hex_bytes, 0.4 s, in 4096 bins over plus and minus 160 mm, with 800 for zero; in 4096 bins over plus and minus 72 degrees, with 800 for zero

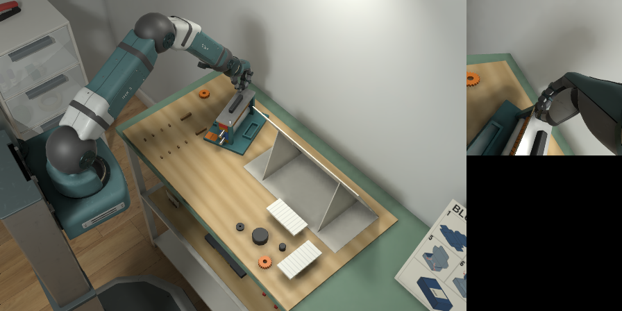R -5 1326 1351, 5 100 -3, 54 0 84, 15, tips 11 32 124, 21 63 124, 3 61 125. Base. Camera 1467, -2 78 62, 100 2 0

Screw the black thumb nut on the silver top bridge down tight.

7FD8027FD7FC8CF92CFFF8218017F8800800800800800800800800800
